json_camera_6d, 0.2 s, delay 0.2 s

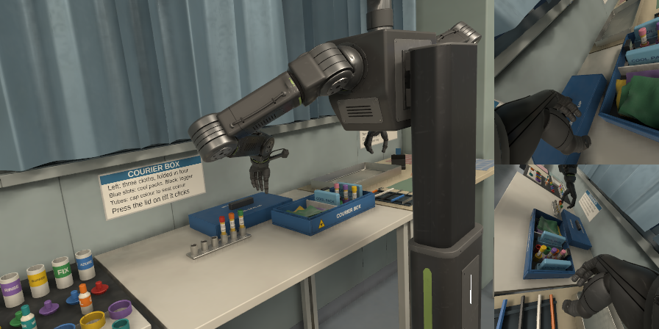R 521 -56 1457, 10 98 18, -99 9 7, 32, tips 13 17 105, 18 62 105, 4 62 105, -11 62 102, -23 63 92. L 63 85 1261, 11 98 19, 9 18 -98, 33, tips 13 -17 104, 18 -62 105, 3 -62 106, -11 -63 102, -23 -64 92. Base. Camera 473, -10 -98 -19
{"right": {"position": [0.521, -0.056, 1.457], "rotation": [-0.055, 0.186, -0.981, -0.994, 0.086, 0.072], "gripper": 0.032, "thumb": [0.013, 0.017, 0.105], "index": [0.018, 0.062, 0.105], "middle": [0.004, 0.062, 0.105], "ring": [-0.011, 0.062, 0.102], "little": [-0.023, 0.063, 0.092]}, "left": {"position": [0.063, 0.085, 1.261], "rotation": [0.990, -0.124, 0.072, 0.093, 0.175, -0.980], "gripper": 0.033, "thumb": [0.013, -0.017, 0.104], "index": [0.018, -0.062, 0.105], "middle": [0.003, -0.062, 0.106], "ring": [-0.011, -0.063, 0.102], "little": [-0.023, -0.064, 0.092]}, "base": [0.000, 0.000, 0.000]}

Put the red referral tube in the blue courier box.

{"right": {"position": [0.521, -0.056, 1.457], "rotation": [-0.055, 0.186, -0.981, -0.994, 0.087, 0.072], "gripper": 0.032, "thumb": [0.013, 0.017, 0.104], "index": [0.018, 0.062, 0.105], "middle": [0.004, 0.062, 0.105], "ring": [-0.011, 0.062, 0.102], "little": [-0.023, 0.063, 0.092]}, "left": {"position": [-0.014, 0.108, 1.215], "rotation": [0.978, -0.138, 0.154, 0.176, 0.166, -0.970], "gripper": 0.033, "thumb": [0.013, -0.017, 0.104], "index": [0.018, -0.062, 0.105], "middle": [0.003, -0.062, 0.105], "ring": [-0.011, -0.062, 0.102], "little": [-0.023, -0.064, 0.092]}, "base": [0.000, 0.000, 0.000]}
